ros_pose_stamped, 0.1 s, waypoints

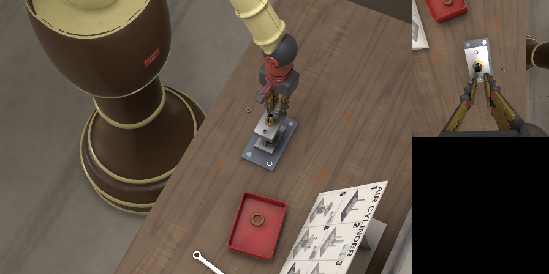R 586 92 139, 0 0 -100, -99 -11 0, 19. Camera 1104 -602 1767, -34 28 -90, 75 66 -8
pose: {position: {x: 0.5861, y: 0.0922, z: 0.1394}, orientation: {x: 0.746, y: -0.666, z: 0.001, w: 0.002}}
gripper: {position: 0.0185}

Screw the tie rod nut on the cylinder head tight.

pose: {position: {x: 0.5840, y: 0.0910, z: 0.1393}, orientation: {x: 0.878, y: -0.478, z: 0.001, w: 0.002}}
gripper: {position: 0.0095}
